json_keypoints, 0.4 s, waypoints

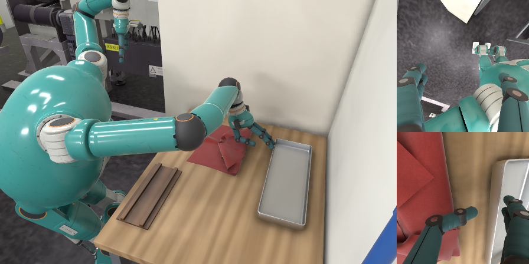R 646 -106 902, 35 -22 -91, 79 -45 41, 48, tips 0 15 129, 12 79 144, -12 79 144. L 197 328 1099, -11 -1 -99, 0 -100 1, 126, tips 0 75 145, 12 -74 147, -12 -74 147. Base. Camera 340 -891 1583, 12 79 -60, 99 -14 1
{"right": {"points": [603.7, -80.3, 1011.6, 619.0, -90.9, 888.3, 672.6, -121.3, 916.1], "thumb": [0.0, 14.5, 129.0], "index": [11.5, 79.0, 144.3], "middle": [-11.5, 79.5, 144.5]}, "left": {"points": [210.0, 329.4, 1218.6, 197.1, 255.1, 1100.1, 197.3, 401.2, 1098.6], "thumb": [0.0, 75.1, 145.5], "index": [11.5, -74.0, 146.6], "middle": [-11.5, -74.0, 146.6]}, "base": [0.0, 0.0, 0.000]}

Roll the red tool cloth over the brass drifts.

{"right": {"points": [602.8, -80.1, 999.6, 618.4, -90.6, 876.4, 671.6, -120.8, 904.0], "thumb": [0.0, 14.7, 128.8], "index": [11.5, 79.1, 144.2], "middle": [-11.5, 79.1, 144.6]}, "left": {"points": [210.3, 329.1, 1218.7, 197.3, 254.8, 1100.1, 197.6, 400.9, 1098.6]}, "base": [-0.1, 0.0, 0.000]}
